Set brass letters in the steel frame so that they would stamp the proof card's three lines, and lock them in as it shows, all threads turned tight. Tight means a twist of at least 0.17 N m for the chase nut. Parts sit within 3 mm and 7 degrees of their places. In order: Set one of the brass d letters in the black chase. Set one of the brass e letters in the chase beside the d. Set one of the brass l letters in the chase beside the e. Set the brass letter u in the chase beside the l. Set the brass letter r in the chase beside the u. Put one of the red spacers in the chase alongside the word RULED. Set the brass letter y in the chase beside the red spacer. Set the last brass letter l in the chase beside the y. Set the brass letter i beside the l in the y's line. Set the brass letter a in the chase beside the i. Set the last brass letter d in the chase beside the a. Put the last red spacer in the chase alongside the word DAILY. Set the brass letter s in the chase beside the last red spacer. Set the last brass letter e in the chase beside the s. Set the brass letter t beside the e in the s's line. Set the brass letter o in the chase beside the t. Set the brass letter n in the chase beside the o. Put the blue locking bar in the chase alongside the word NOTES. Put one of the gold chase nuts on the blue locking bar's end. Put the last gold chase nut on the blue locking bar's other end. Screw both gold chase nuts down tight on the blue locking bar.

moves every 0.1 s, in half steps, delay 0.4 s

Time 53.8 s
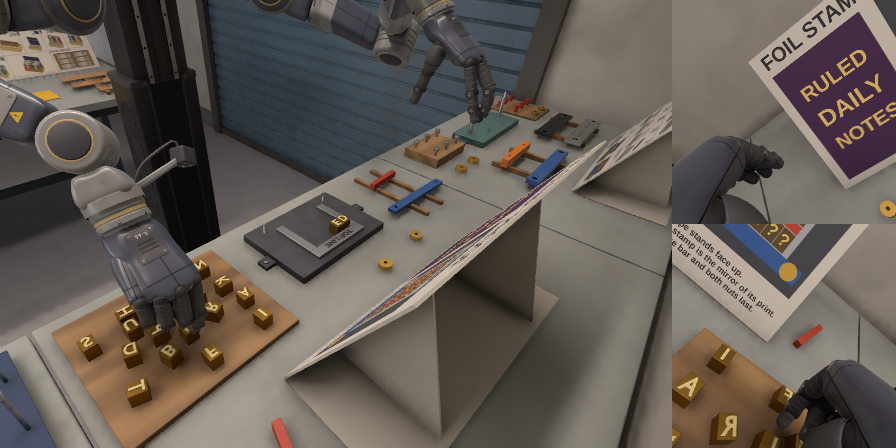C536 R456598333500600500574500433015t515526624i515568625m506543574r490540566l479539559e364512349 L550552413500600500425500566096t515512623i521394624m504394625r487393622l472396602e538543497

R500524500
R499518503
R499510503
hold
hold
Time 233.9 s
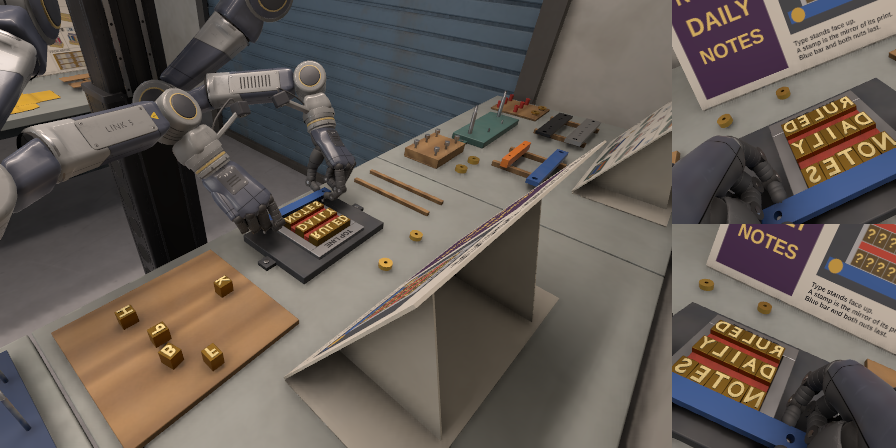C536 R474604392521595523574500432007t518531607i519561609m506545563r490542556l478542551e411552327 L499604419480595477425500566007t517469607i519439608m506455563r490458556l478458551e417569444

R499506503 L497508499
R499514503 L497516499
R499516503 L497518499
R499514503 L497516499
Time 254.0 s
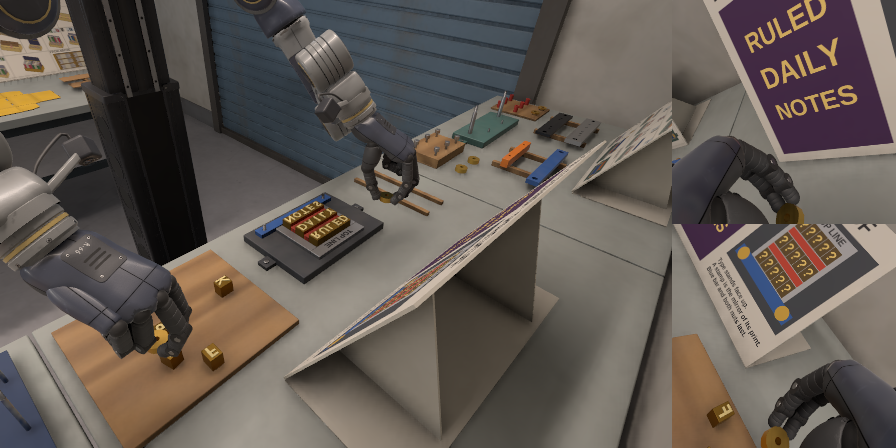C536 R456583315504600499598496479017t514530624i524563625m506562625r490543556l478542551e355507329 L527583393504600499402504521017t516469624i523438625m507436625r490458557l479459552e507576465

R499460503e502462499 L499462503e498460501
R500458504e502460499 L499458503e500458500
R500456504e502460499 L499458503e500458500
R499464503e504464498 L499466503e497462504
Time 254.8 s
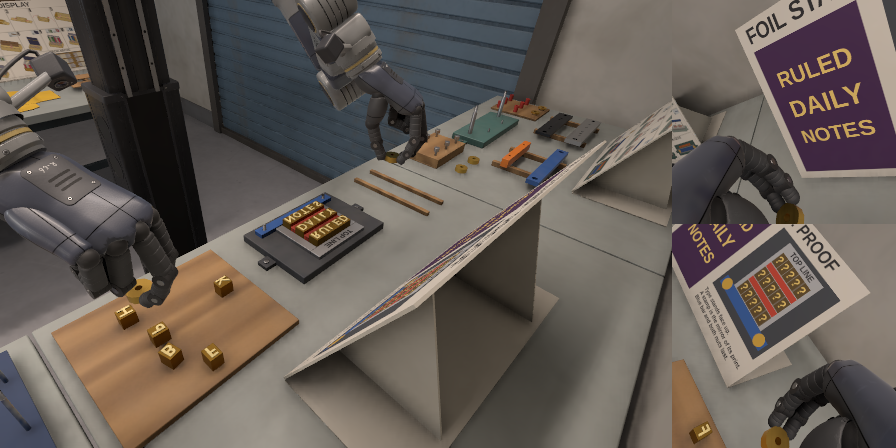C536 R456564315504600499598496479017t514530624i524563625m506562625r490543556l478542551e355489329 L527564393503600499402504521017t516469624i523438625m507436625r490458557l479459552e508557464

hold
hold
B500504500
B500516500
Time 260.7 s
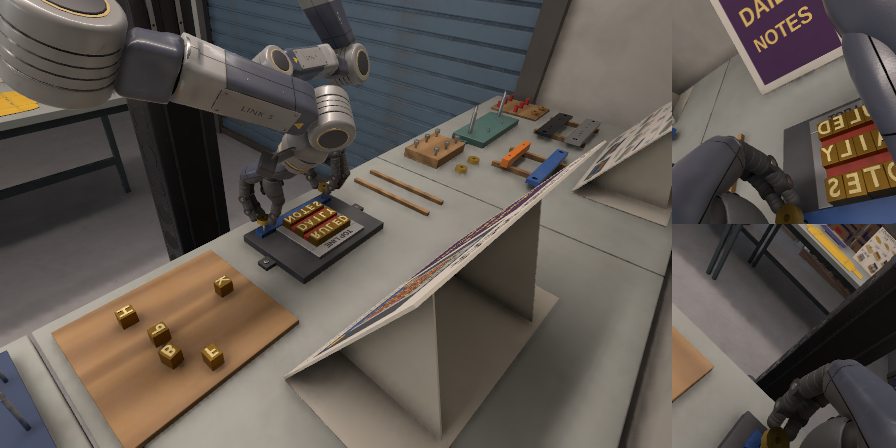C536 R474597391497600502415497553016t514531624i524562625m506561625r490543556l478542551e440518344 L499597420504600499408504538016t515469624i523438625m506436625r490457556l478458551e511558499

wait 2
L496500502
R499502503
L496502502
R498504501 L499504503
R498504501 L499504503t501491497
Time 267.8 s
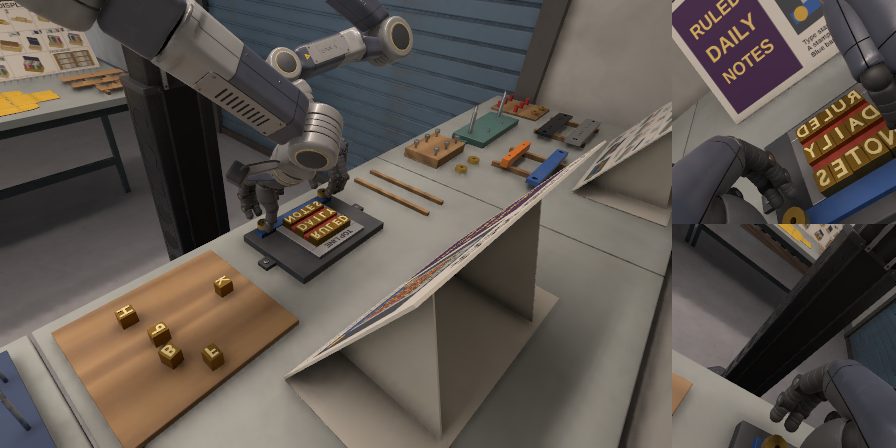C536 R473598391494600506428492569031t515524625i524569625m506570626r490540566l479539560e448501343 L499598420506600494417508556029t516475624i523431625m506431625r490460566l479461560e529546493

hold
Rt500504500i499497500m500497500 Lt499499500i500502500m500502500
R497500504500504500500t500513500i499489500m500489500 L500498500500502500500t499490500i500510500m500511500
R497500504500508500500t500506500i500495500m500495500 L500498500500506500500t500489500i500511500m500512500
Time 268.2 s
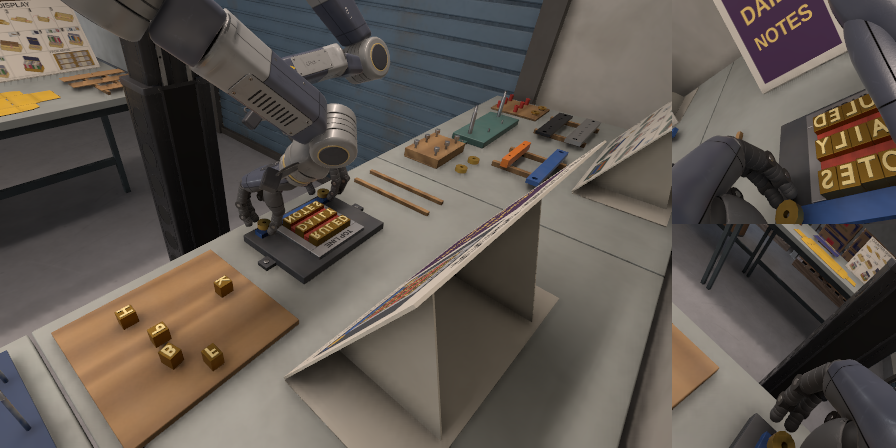C536 R473601391493600504416492554031t515524625i524569625m506570626r490540566l479539560e453503347 L499601421508600496408508537029t516475624i523431625m506431625r490460566l479461560e521553492

R497498504500522500500t500506498i500499499m500499499r500500499l500500499 L500498500500520500500t500494500i500505500m500504500
R495500503500538500500t500509497i500500499m500499498r500500497l500500497 L498500501500538500500t501497498i500499499m500499498r500500499l500500499
R495500503500568500500t501512496m500498498l501500497 L500500500499568498500t501492497i499501498m500501497r500500497l501500497
R495498503500596500500r500500497 L501500502499596498500t501490497i499503498m500503498
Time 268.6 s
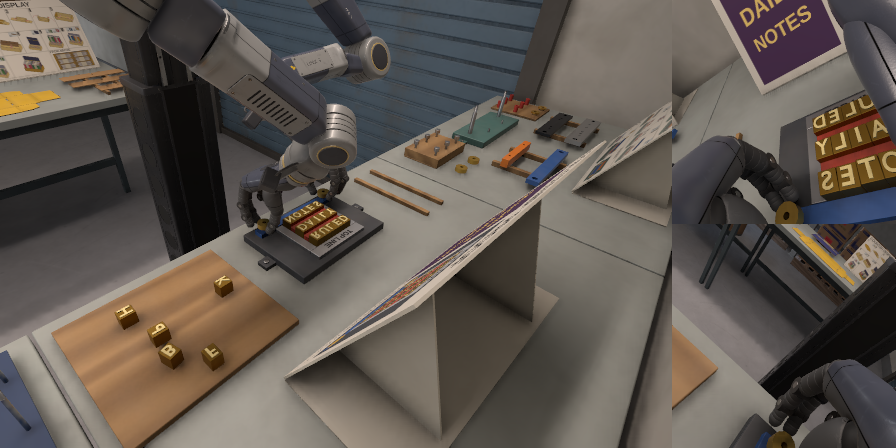C536 R473601391493600504417492555020t515528626i523563626m506563626r490540566l479539560e453503347 L499601420508600496408509538020t515471624i523436626m506436626r490460566l479461560e521553492

R493498503502606499500t502512497i499497499m500496499r500500497l501501497 L502498504500606500500r500500497l501499497e608344500
R494498505502604499500 L504498503501604502500t498490497i500503499m500504499r500500497l501500497e580350504
R494498505500602500500t501510497m500494498r500500497l500500498 L504498503500602500500t496490497r500500497l500500498e550372507
R494498505500604500500r500501497l500500498 L505498502498602501500i500502500r500500497l500500498
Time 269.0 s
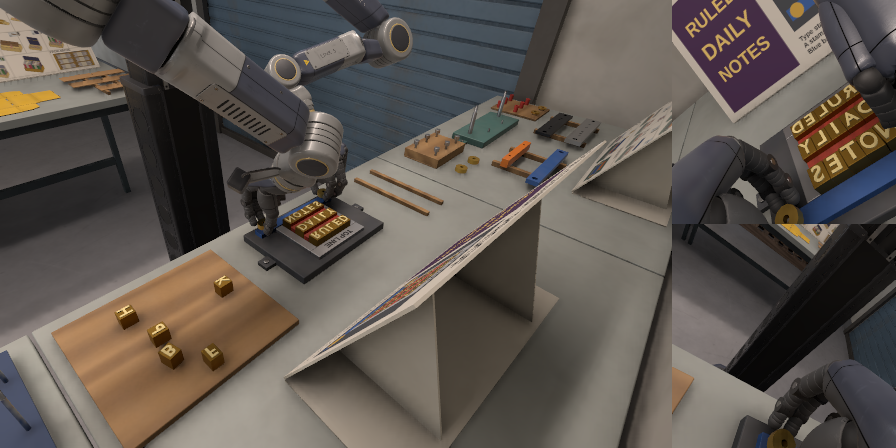C536 R473601391495600506444492583018t515530624i524562625m506564625r490540563l479539557e445504342 L499601420506600493430509571018t516471624i523438624m506437624r490460564l479461558e532543493

R496498506500604500500i500498500l500500498 L506498499498602501500r500500497l500500498
R495498504500602500500r500501498l500501498 L507498497500600500500t496491498l500499498
R497496504502596499500r500501498 L507498497500596500500r500499498l500499498
R497496504502572499500e493490499 L507498497498572501500t495491497
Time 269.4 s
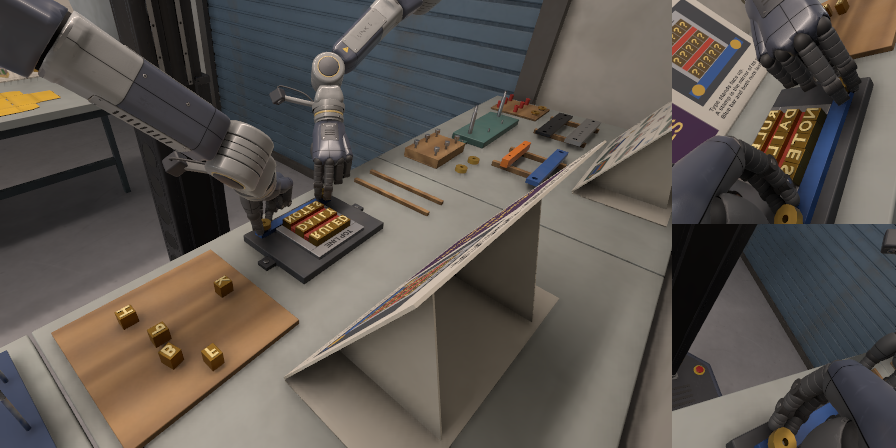C536 R473601391501600508518492598016t514532624i523561624m506564625r490540560l479540554e422503334 L499601421500600491500509600016t518469624i523439624m506437624r491460561l479461555e550514494

R499498503500546500500 L505498497497546499500
R498498501498534501500t502507498r499501499l500501499e485514501 L505498496499532498500i500503499r499499499l500499499
R496498502500530500500t502505499i500499500 L504498494499528498500
R496498502500528500500t501505499 L504498494497528499500
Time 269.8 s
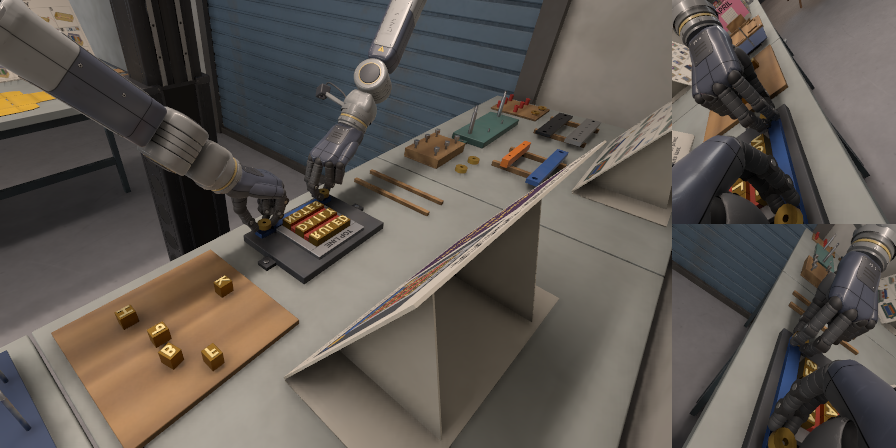C536 R473601391507600506578491561016t514532624i523561625m506565625r490541557l479541552e411499332 L499601421494600494565508575016t518469624i523439625m506437625r491460558l479460552e553497485

R496498502498528501500t501506499i500498499r500501500e478526504 L504498494497530499500t496493498r500499499
R498498501498530501500t501507499m500492497 L502498495500530500500
R498498501499540498500t501508498i499497499m500491497 L501498493500540500500
R499498503499570498500e456586528 L500500491497568499500r500498499e490514443
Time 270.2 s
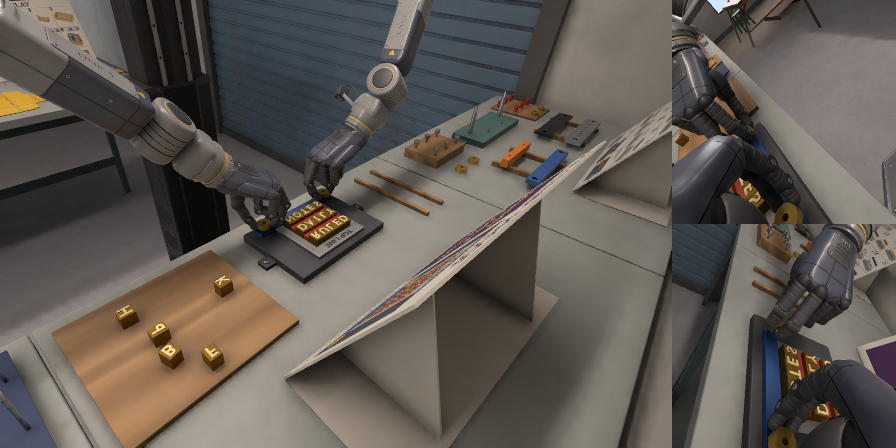C536 R473601391508600504591491540016t515532624i523561625m506566625r490542556l478542551e408501332 L499601421492600496582509556016t516469624i524439625m506436625r490459557l478459551e553496481

R501498502500598500500 L500500491497596499500e483530426
R500498500500610500500 L500498491499610498500e474538413
R500498500499614498500i500496499 L500500491499614498500e463530398
R502498499498612501500t500507498e520642621 L498500492500612500500
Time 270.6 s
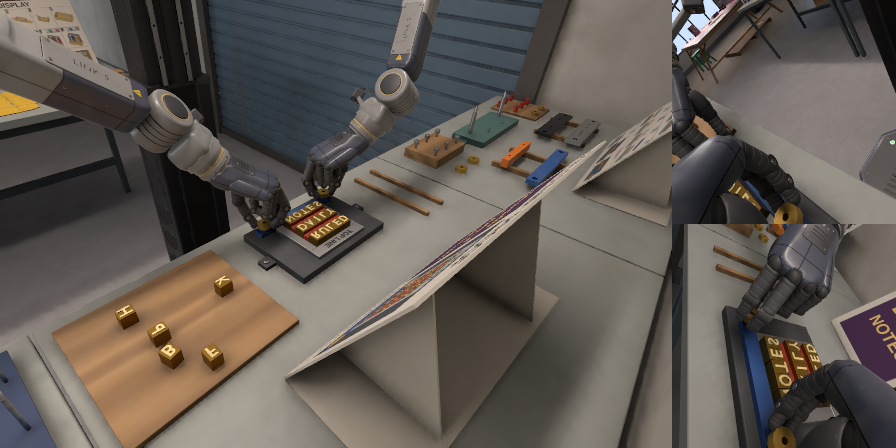C536 R473601392508600501599492512016t516533624i523561625m507566625r490543556l478542551e402509334 L500601421491600498595509530016t515469624i524439625m506436625r490458556l478459551e553496475

R499498498498604501500 L497498493500604500500e449508402
R496498500498566501500e523566582 L495498494500564500500e466510443
L496500495499522498500
hold
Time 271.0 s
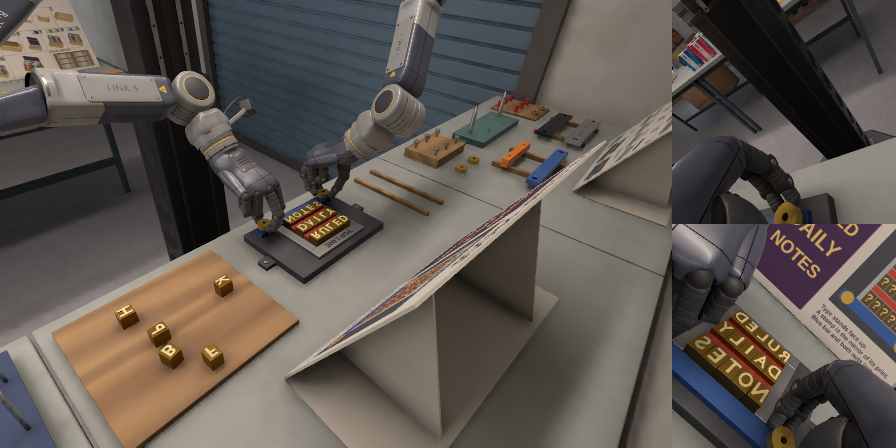C536 R473601392507600496576492436016t516533624i524562625m507566626r490543556l478542551e395540350 L500601421492600505587509451016t515468624i524439625m506436625r490457556l478459551e548502458

hold
R496490500498494501500t498505499i499497499m499493497 L496492495498494501500t499495499m500505499
R496484500498482501500t499502499i500499499m500498499 L496486495498480501500t500498500i500501500m500502500
R496484500499448498500t500499500i500501500m500501500 L495484498498446501500t500501500i500499500m500500499
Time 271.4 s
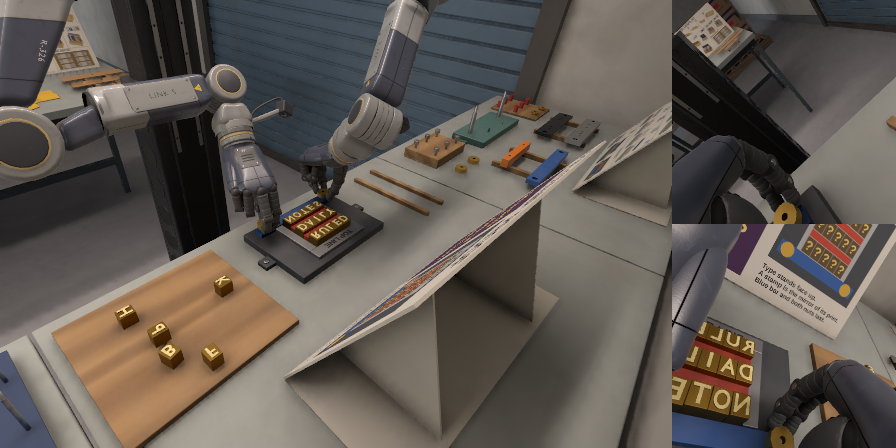C536 R473601392504600493546492411016t517533624i524562625m507565626r490543556l478542551e399555367 L501601421495600508562509422016t514468623i524439625m506435625r490457556l478459551e541503445

R496488500499414498500t500498500i500502500m500503500 L495488498500414500500t500502500i500498500m500499499
R495494498499398498500t500496500i500504500m500505500 L498496501500400500500t500504500i500496500m500496500
R496498502500394500500t500493500i500506500m500505500r500499502l500499501 L501498502500396500500t501505500i500494500m500496500r500502504l500500502
R496500502500394500500t499494500m500502500r500500504l501498505 L500498504498396501500t501505500m500497500l500501503
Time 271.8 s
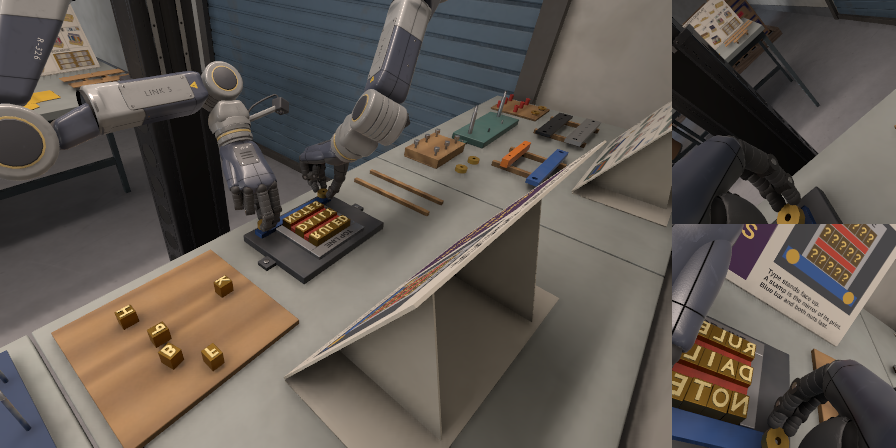C536 R473599392504600493555492417016t517533624i524562625m507565625r490543556l478542551e399554365 L500599420494600507570509429017t514469624i524438625m506434626r490457556l478459551e542503446

R496498502502394499500r500499505l500499504e537344438 L498498505498396501500r500502507l500502506
R496498500502394499500r500499503l500499503 L497500504498396501500t501502501i500498501r500500504
R496498500502394499500t499499500r500497504l500500502 L496500502498396501500r500500504l500500503
R496498497502394499500 L496498502500398500500l501500502
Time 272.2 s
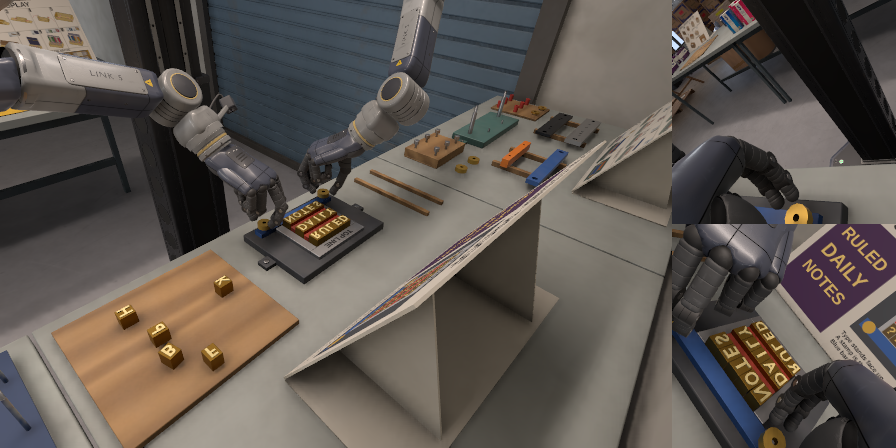C536 R473599391508600497597492476026t517528624i524567625m507570625r490542557l478541552e398528341 L500598420492600501600508496025t514473624i524433625m506431625r490458558l478459552e551502467

R496500495501398502500r500499503l501500502 L496496500500402500500r500500502
R497500495501416502500r500500502 L496498500497420499500e501500502
R498498496500436500500l500500502 L499500503499438498500r500501501l500500501e498530523
R497498499500446500500r500501501l500500502 L498502505501448497500r500501501e495546531
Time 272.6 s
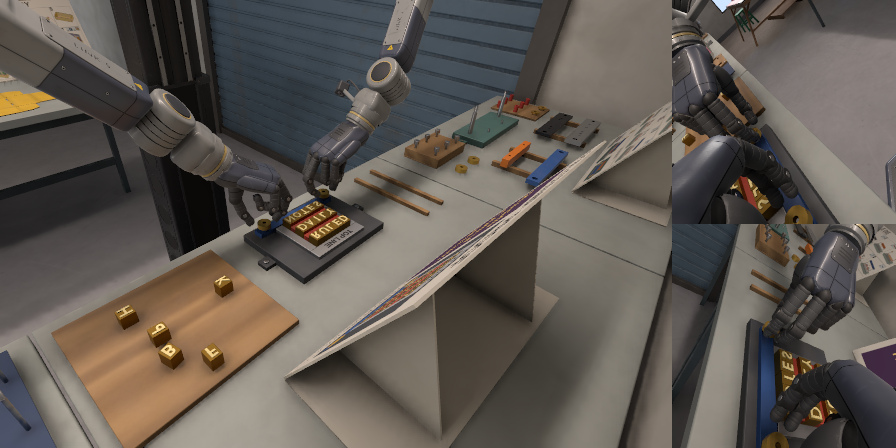C536 R473598392508600504586491551030t516525624i524569625m507570625r490540563l478540556e407500332 L500598420493600495573509567030t515476625i524431626m506430625r490459563l478460557e553499486

R498498501500448500500 L495500504499450498500
R500500500500432500500e550514512 L495500503499434498500
R500500500500410500500e554540516 L496500500500412500500
R501500497501400502500 L497500499500400500500
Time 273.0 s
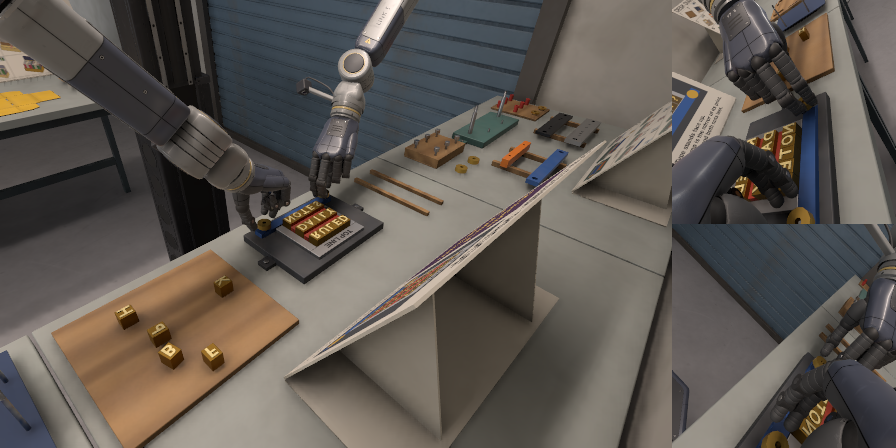C536 R473598391504600508544492589030t515525624i524569625m507570625r490540565l478540558e419493332 L500598420497600492526509596030t515476625i524431626m506430625r490459565l479461559e553498488

R501500497500396500500e588528536 L497500499501396497500e425654496
R501500502500396500500e587530543 L495500498501396497500e409648472
R500500500498398501500 L495498498499398498500
R500508500498424501500 L494508501501424497500
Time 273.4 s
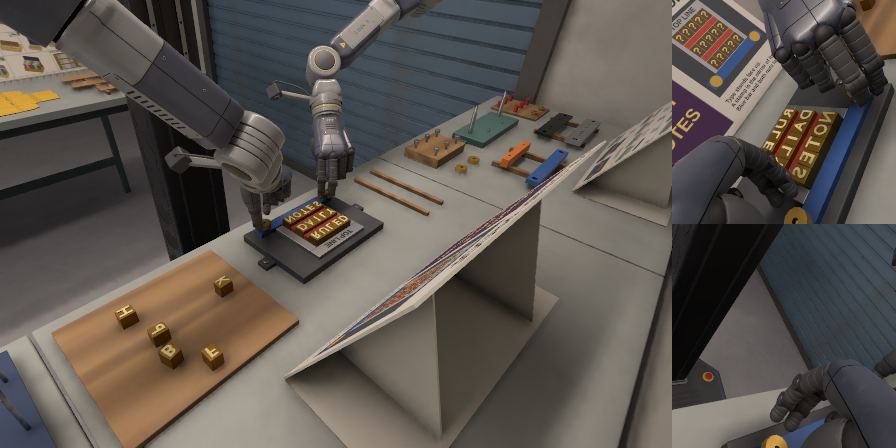C536 R473598391499600509488491599030t515525624i524569625m507570625r490541566l478540559e429496335 L499598420501600491470509595030t515476625i524431626m506430625r490460566l479461559e549515495

R499518503500456500500 L495518503502456499500
R498516501500480500500 L498516501499480498500
hold
R498500501
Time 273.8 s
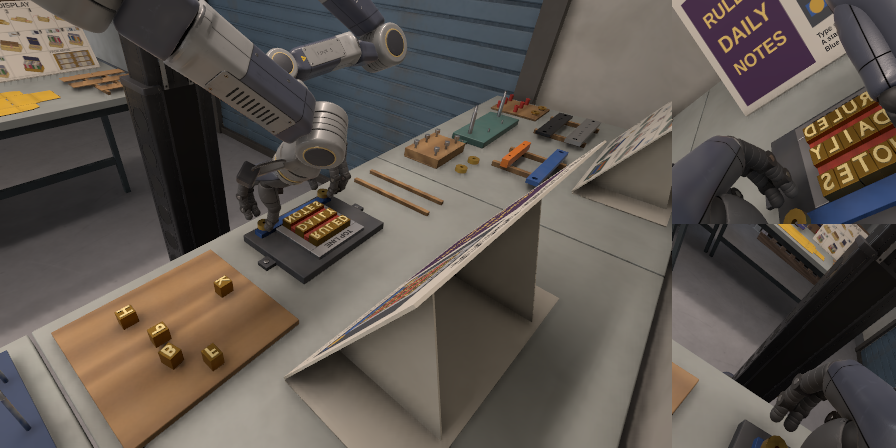C536 R473599391494600505424492564030t515525624i524569625m507570625r490541566l478540559e448501343 L499598420507600495413508549030t515476625i524431626m506430625r490460566l479461559e530546493

L499498498500500500500
hold
hold
R498500501500504500500t500501500i500498500m500497500 L498500501500504500500t500496500i500504500m500503500
